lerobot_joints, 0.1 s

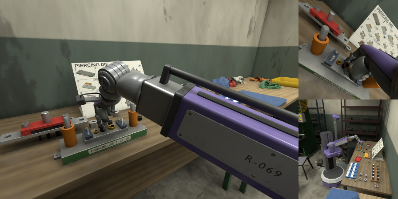R joints -69 107 51 -18 -70 27, 314 570 68, 4 4 -100, 74 67 5, 11, tips 14 34 121, 25 62 123, 6 59 123, -8 29 65, -17 31 58. Torso joints 471. Base. Camera -104 336 323, 93 14 -33, 15 -99 0
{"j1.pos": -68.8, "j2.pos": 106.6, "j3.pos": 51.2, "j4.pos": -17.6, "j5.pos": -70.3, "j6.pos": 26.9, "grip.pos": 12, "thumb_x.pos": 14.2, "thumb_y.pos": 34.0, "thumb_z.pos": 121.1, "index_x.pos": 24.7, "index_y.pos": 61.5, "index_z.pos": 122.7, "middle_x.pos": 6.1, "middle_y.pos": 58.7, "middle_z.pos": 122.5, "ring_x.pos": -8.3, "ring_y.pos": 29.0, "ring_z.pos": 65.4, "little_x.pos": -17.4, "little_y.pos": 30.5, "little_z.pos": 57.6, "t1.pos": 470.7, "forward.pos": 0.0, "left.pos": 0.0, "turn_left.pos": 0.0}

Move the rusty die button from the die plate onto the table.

{"j1.pos": -67.8, "j2.pos": 107.1, "j3.pos": 73.0, "j4.pos": -14.8, "j5.pos": -75.1, "j6.pos": 25.1, "grip.pos": 0, "thumb_x.pos": 16.2, "thumb_y.pos": 45.0, "thumb_z.pos": 117.1, "index_x.pos": 22.7, "index_y.pos": 52.5, "index_z.pos": 120.7, "middle_x.pos": 6.1, "middle_y.pos": 53.7, "middle_z.pos": 120.5, "ring_x.pos": -8.3, "ring_y.pos": 29.0, "ring_z.pos": 62.4, "little_x.pos": -16.7, "little_y.pos": 30.5, "little_z.pos": 58.4, "t1.pos": 470.8, "forward.pos": 0.1, "left.pos": 0.1, "turn_left.pos": 0.0}
